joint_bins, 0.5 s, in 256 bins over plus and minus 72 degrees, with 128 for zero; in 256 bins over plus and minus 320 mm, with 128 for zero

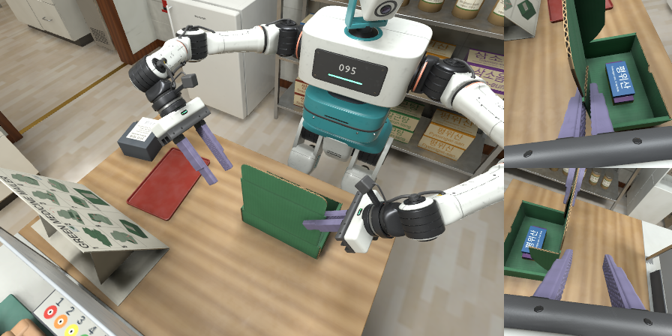R joints 100 41 -81 68 -53 77 -66, 590 -131 1083, 13 71 -69, 98 1 19, 50. L joints 100 42 -101 80 -42 64 -64, 540 91 975, -1 -71 -71, -100 0 1, 8. Torso joints 303. Base. Camera 904 176 1620, -52 -36 -77, -53 85 -4

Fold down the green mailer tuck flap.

131 106 124 127 122 113 145 99 128 128 128 128 128 128 128 0 129 128 128 128
